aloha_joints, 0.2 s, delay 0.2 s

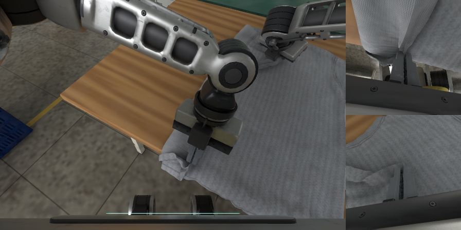R joints 101 41 -125 90 -128 77 114, 572 -361 31, 43 -58 -69, -80 -60 1, 4. L joints 99 -2 -106 105 115 -77 70, 228 -45 25, -31 16 -94, -49 -87 1, 2. Torso joints 316. Base. Head 0 57. Camera 110 0 376, 54 0 -84, 0 -100 0
[1.724, -0.041, -1.855, 1.827, 2.006, -1.350, 1.227, 0.02, 1.763, 0.715, -2.174, 1.565, -2.230, 1.342, 1.995, 0.03, 0.316, 0.000, 0.000, 0.000, 0.001, 0.995]

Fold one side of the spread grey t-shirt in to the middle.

[1.725, -0.056, -1.855, 1.822, 2.005, -1.350, 1.238, 0.00, 1.761, 0.719, -2.174, 1.569, -2.230, 1.338, 1.997, 0.05, 0.316, 0.000, 0.000, 0.000, 0.000, 0.993]
